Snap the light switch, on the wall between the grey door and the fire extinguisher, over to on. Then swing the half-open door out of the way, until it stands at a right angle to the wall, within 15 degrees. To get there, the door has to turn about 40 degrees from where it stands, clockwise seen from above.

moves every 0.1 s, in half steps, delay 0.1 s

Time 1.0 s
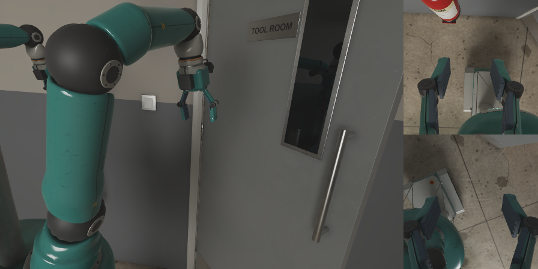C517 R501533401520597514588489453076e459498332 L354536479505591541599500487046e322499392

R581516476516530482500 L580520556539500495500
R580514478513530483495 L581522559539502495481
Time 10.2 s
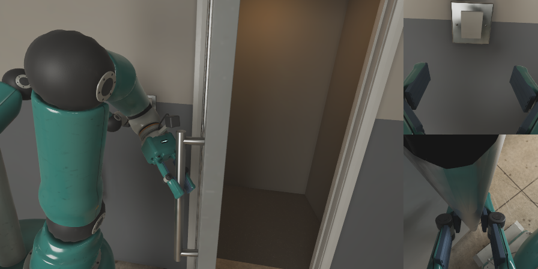C517 R490563359555564446430501429021e460502323 L421555514513500599599500487096e364518419

R472498506500510503500
R488498506
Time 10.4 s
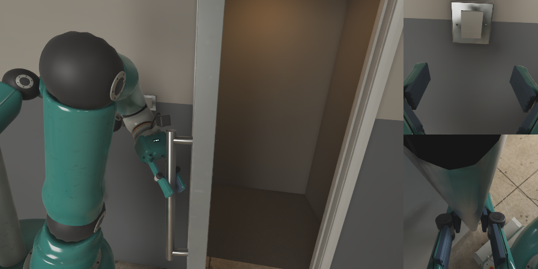C517 R486563360553564444427500432021e462502325 L421555514513500599599500487096e364518419

hold
hold
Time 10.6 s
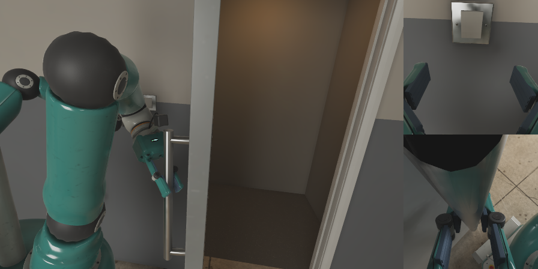C517 R485563360552564443426500433021e463502326 L421555514513500599599500487096e364518419

R499498504500502500525
hold
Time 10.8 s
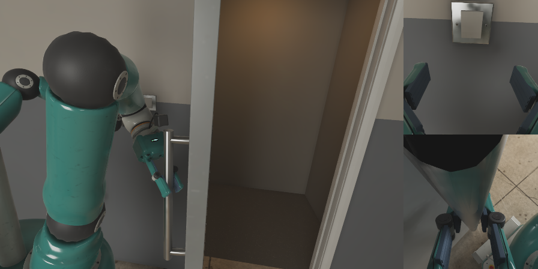C517 R485563360552564443426500433021e463502326 L421555514513500599599500487096e364518419

hold
hold
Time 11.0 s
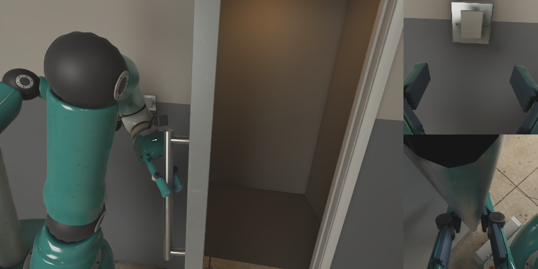C517 R485563360552564443426501433023e463501326 L421555514513500599599500487096e364518419

hold
hold
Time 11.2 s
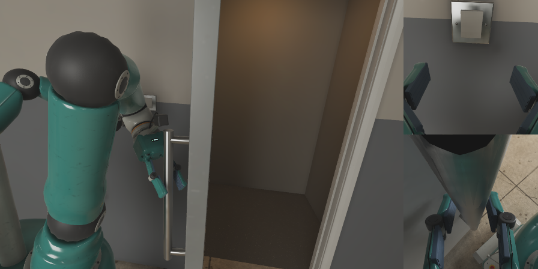C517 R485563360552564443426500433039e463501326 L421555514513500599599500487096e364518419

R497498500500500503500
R495498506504500505500
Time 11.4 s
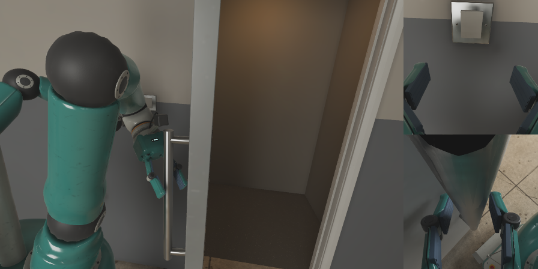C517 R485563360551564443426500433046e463501326 L421555514513500599599500487096e364518419

R489496514508500506500
R477496523514500511500
